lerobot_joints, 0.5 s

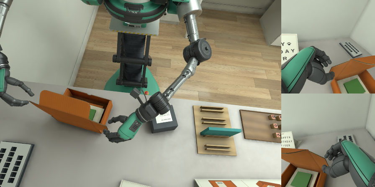R joints 110 81 -118 87 144 -32 2, 563 -379 1046, 17 75 -64, 98 -22 1, 21, tips 15 29 124, 21 65 126, 4 65 125, -12 66 122, -28 68 109. L joints 69 21 -56 66 86 -47 32, 645 -34 1045, -16 -75 -64, -98 20 1, 23, tips 15 -28 124, 21 -66 125, 4 -66 126, -12 -66 122, -28 -68 109. Torso joints 296. Base. Camera 815 67 1689, -45 1 -89, -9 99 6
{"right_j1.pos": 110.3, "right_j2.pos": 81.3, "right_j3.pos": -118.0, "right_j4.pos": 86.6, "right_j5.pos": 143.6, "right_j6.pos": -32.1, "right_j7.pos": 2.1, "right_grip.pos": 22, "right_thumb_x.pos": 15.0, "right_thumb_y.pos": 28.7, "right_thumb_z.pos": 124.4, "right_index_x.pos": 21.0, "right_index_y.pos": 64.6, "right_index_z.pos": 125.7, "right_middle_x.pos": 4.0, "right_middle_y.pos": 65.4, "right_middle_z.pos": 125.4, "right_ring_x.pos": -12.5, "right_ring_y.pos": 66.3, "right_ring_z.pos": 121.6, "right_little_x.pos": -27.5, "right_little_y.pos": 68.2, "right_little_z.pos": 109.0, "left_j1.pos": 69.4, "left_j2.pos": 21.4, "left_j3.pos": -56.1, "left_j4.pos": 65.6, "left_j5.pos": 85.7, "left_j6.pos": -47.3, "left_j7.pos": 31.9, "left_grip.pos": 24, "left_thumb_x.pos": 15.4, "left_thumb_y.pos": -28.0, "left_thumb_z.pos": 124.5, "left_index_x.pos": 21.2, "left_index_y.pos": -66.2, "left_index_z.pos": 125.2, "left_middle_x.pos": 4.3, "left_middle_y.pos": -65.6, "left_middle_z.pos": 125.6, "left_ring_x.pos": -12.4, "left_ring_y.pos": -66.5, "left_ring_z.pos": 121.8, "left_little_x.pos": -27.6, "left_little_y.pos": -68.3, "left_little_z.pos": 109.0, "t1.pos": 296.5, "forward.pos": 0.0, "left.pos": 0.0, "turn_left.pos": 0.0}

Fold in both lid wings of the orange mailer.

{"right_j1.pos": 104.7, "right_j2.pos": 76.1, "right_j3.pos": -116.8, "right_j4.pos": 85.0, "right_j5.pos": 149.5, "right_j6.pos": -28.2, "right_j7.pos": -3.0, "right_grip.pos": 4, "right_thumb_x.pos": 15.0, "right_thumb_y.pos": 37.1, "right_thumb_z.pos": 124.5, "right_index_x.pos": 21.0, "right_index_y.pos": 52.5, "right_index_z.pos": 125.9, "right_middle_x.pos": 4.0, "right_middle_y.pos": 55.7, "right_middle_z.pos": 125.4, "right_ring_x.pos": -12.5, "right_ring_y.pos": 56.6, "right_ring_z.pos": 121.7, "right_little_x.pos": -27.7, "right_little_y.pos": 58.4, "right_little_z.pos": 109.0, "left_j1.pos": 68.5, "left_j2.pos": 19.3, "left_j3.pos": -60.2, "left_j4.pos": 66.1, "left_j5.pos": 82.0, "left_j6.pos": -42.1, "left_j7.pos": 37.1, "left_grip.pos": 6, "left_thumb_x.pos": 15.5, "left_thumb_y.pos": -36.3, "left_thumb_z.pos": 124.5, "left_index_x.pos": 21.2, "left_index_y.pos": -58.5, "left_index_z.pos": 125.2, "left_middle_x.pos": 4.3, "left_middle_y.pos": -54.1, "left_middle_z.pos": 125.7, "left_ring_x.pos": -12.5, "left_ring_y.pos": -55.1, "left_ring_z.pos": 121.9, "left_little_x.pos": -27.7, "left_little_y.pos": -58.6, "left_little_z.pos": 109.1, "t1.pos": 296.7, "forward.pos": -0.1, "left.pos": -0.1, "turn_left.pos": 0.0}
